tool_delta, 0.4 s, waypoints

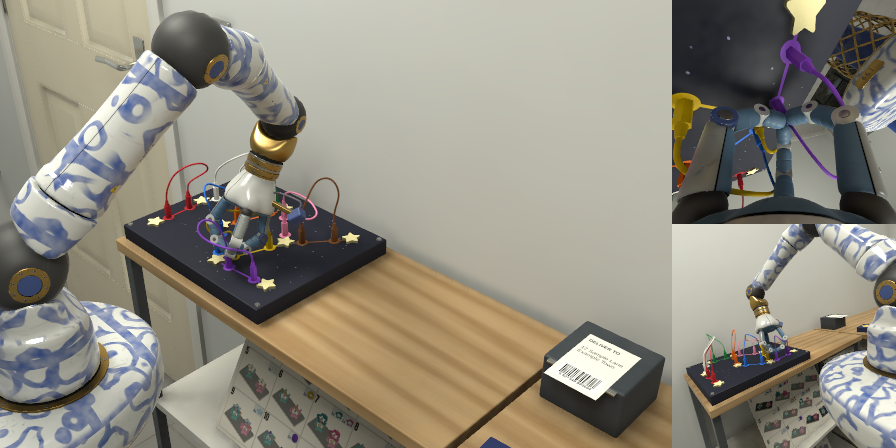R -197 732 1186, -40 88 -25, -74 -47 -47, 1, tips 0 -6 130, 10 5 133, -8 4 133. Base. Camera 788, -1 50 87, 100 2 0

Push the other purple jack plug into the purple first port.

R500500495500500500517t500480511i512507507m487507507 B500500500
